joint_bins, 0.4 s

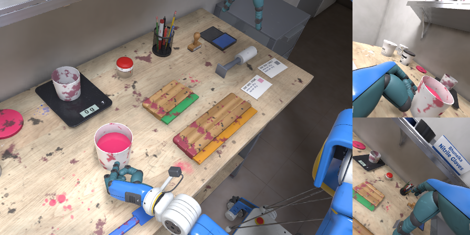R joints 97 48 -59 108 -106 98 -102, 535 -17 340, 0 0 -100, 100 0 0, 96, tips 15 -12 123, 21 106 124, 4 106 125. L joints -19 34 22 115 37 -31 79, 516 470 88, 81 -46 -36, -50 -87 -2, 0, tips 21 -44 80, 17 -48 125, 6 -44 75. Torso joints 658. Camera 204 733 786, 35 -55 -76, -74 -66 14

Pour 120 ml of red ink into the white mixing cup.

128 128 128 128 128 128 128 255 128 128 128 128 128 128 128 128 128 130 120 128 128 121 127 130 0 128 128 128 128 126 128 128 128 128 128
